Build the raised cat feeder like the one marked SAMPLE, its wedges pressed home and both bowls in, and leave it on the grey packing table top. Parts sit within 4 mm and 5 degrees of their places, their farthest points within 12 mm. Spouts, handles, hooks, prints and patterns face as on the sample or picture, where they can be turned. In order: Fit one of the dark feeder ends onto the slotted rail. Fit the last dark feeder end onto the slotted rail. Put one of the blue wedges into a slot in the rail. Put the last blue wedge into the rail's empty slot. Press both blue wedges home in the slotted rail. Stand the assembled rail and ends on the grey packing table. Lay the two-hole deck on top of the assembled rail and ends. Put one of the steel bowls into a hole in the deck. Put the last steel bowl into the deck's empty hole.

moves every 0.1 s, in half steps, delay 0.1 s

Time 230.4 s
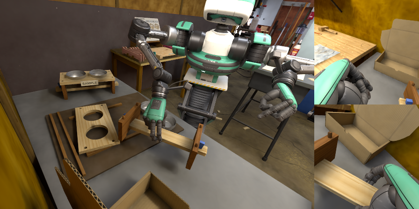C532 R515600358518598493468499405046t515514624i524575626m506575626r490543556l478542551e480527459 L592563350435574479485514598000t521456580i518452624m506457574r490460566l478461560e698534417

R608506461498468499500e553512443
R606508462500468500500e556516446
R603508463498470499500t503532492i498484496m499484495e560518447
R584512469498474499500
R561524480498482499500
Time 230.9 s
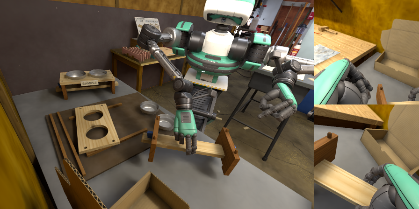C532 R542603348519598498496499400046t515514624i524575626m507575626r490543556l478542551e494531444 L592563350436574479485514598000t521456580i518452624m506457574r490460566l478461560e698534417

R532530488500490500500t503534491i499483496
R514530497
R502518501
hold
hold
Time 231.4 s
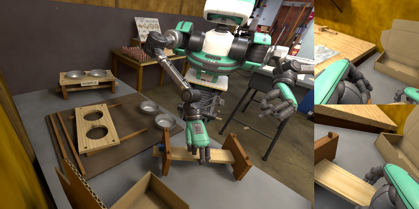C532 R551610345519598500505499400046t516514624i524575625m506575626r490543556l478542551e501537440 L592563350436574480485514598000t521456580i518452624m506457574r490460566l478461560e698534417

hold
hold
R498496499t502533492
hold
R499494502
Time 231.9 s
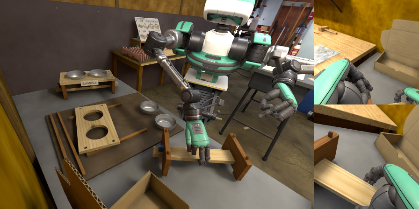C532 R551610345519598500505499400046t516514624i524575625m506575626r490543556l478542551e500537440 L592563350435574480485514598000t521456580i518452624m506457574r490460566l478461560e698534417

hold
hold
R500498500
hold
R500500500 L506500502
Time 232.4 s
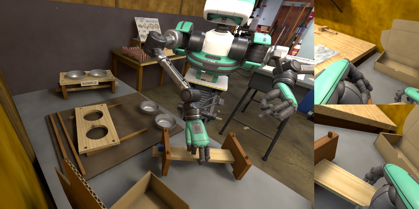C532 R550609345519598500504499400046t515514624i524575625m506575626r490543556l478542551e500536440 L592563350435574479485514598000t521456580i518452624m506457574r490460566l478461560e698534417

R499506497501500498500 L517500506499498502500
R499512497 L525498507500498504500
R500518500499502497500 L527498508
R500516500 L521498506501500503500
R499514502
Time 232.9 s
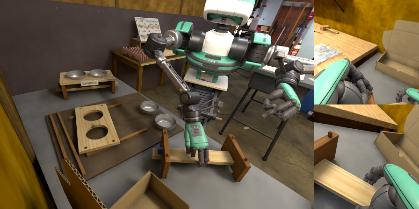C532 R550612344520598500504499400046t515514624i524575625m506575626r490543556l478542551e501538440 L596563351434572479483513598000t521456580i518452624m506457574r490460566l478461560e701534421

R500510500t501517498i499492499m500492498 L504500501
Rt500501500i500500501m500499500
Rt500499500i500501500m500501500
Rt500499500i500502500m500502500
Rt500499500m500502500
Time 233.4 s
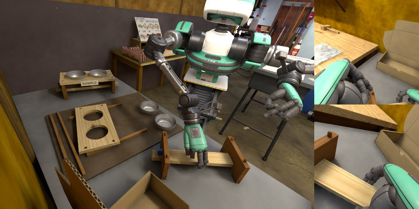C532 R550614344521598499504498400049t515512625i524576626m506576626r490543556l478542551e501540440 L597563351434572479483513598000t521456580i518452624m506457574r490460566l478461560e702535422

Rt500498500i500503500m500503500
Rt500494500i500508500m500508500r500498504l501498502
Rt500491500i500513500m500512500r500499503l501498503
Rm500511500r500498507l500498506
Rr500500504
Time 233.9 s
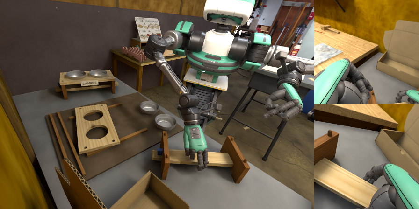C532 R550614344521598499504499400064t515506625i524585626m506585626r490542558l479540553e501540440 L597563351434572479483513598000t521456580i518452624m506457574r490460566l478461560e702535422

Rt500499500r499500504
Rr500500502l501500502
R500492500r500500502
R500480500l501500502
R497460501r500499501l500500501e492474504
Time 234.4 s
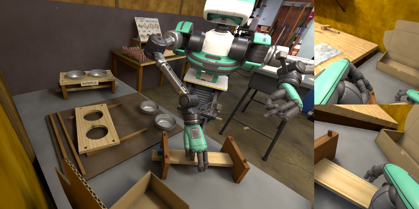C532 R550614344521598499504499400074t515502625i524591626m506591626r490541564l479539558e501540440 L597563351434572479483513598000t521456580i518452624m506457574r490460566l478461560e702535422

R493442502500502500500r500499501e489462507
R480438508499512502500t500504500i500496500m500495500r500499501
R460446515498524499500t500509500i500491500
R444458524496532499500t500509500i500497500m500495500
R435464527494536498500t500503500i500497500m500495500
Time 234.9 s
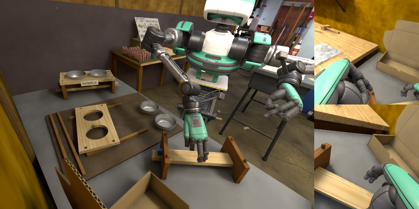C532 R546602346520598497496498400066t515506625i524587626m506587626r490540566l479539559e497531442 L598563351434572479483513598000t521456580i518452624m506457574r490460566l478461560e702534422

R433468526494538500500t500498500i500501500m500499500
R433470526494540498500t500508500i499494500m500495499r500500499l500500499
R435470525494540498500t500501500i500499500m500498500r500500501l501500500e468478535
R435470525494540498500t500506499i500497499m500495499r499500500e474478531
R435474525496540500500t500498500i500500499m500501500r500500501l500500501
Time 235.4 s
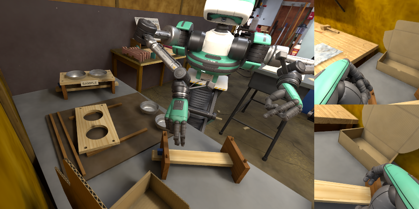C532 R530594352519597485463493407053t515513625i524582626m506582625r490540565l479539559e486525452 L597563351434572479483513598000t521456580i518452624m506457574r490460566l478461560e702535422

R437478526496540499500m500501500
R440482525496538499500i500501500
R442488524496538499500t500499500
R445492522496540500500e491494514
R445496522494540500500e494492511
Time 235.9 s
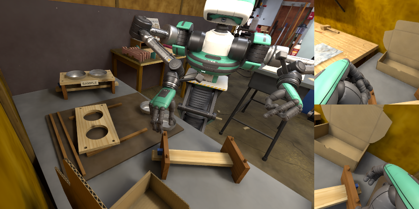C532 R514588358514596475434490426055t515512625i524582625m506582625r490540566l479539560e481523459 L597563351434572479483513598000t521456580i518452624m506457574r490460566l478461560e702535422

R447500521494540498500e495496509
R447504521496540499500e493508508
R450508520496540499500e497508501
R450512520496538499500
R451512518496538499500
